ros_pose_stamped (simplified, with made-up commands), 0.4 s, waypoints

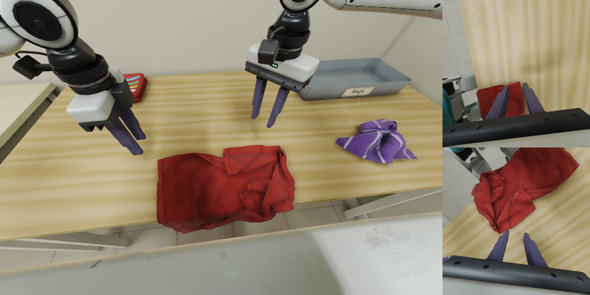R 436 -162 138, 0 -1 -100, 76 65 -1, 40. L 405 178 117, 0 0 -100, 100 2 0, 38. Base. Head -7 54. Camera 142 -9 429, 58 -7 -81, -12 -99 0
right_pose: {position: {x: 0.4359, y: -0.1615, z: 0.1376}, orientation: {x: -0.419, y: -0.908, z: 0.004, w: 0.000}}
right_gripper: {position: 0.0402}
left_pose: {position: {x: 0.4047, y: 0.1782, z: 0.1171}, orientation: {x: 0.698, y: 0.716, z: 0.002, w: 0.000}}
left_gripper: {position: 0.0385}
base: {forward: 0.0000, left: 0.0000, turn_left: 0.000}
head: {pan: -0.120, tilt: 0.949}

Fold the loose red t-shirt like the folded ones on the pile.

right_pose: {position: {x: 0.4265, y: -0.1146, z: 0.0967}, orientation: {x: -0.198, y: -0.980, z: 0.003, w: 0.001}}
left_pose: {position: {x: 0.4031, y: 0.1608, z: 0.0822}, orientation: {x: 0.692, y: 0.722, z: 0.000, w: 0.002}}
head: {pan: -0.117, tilt: 0.948}
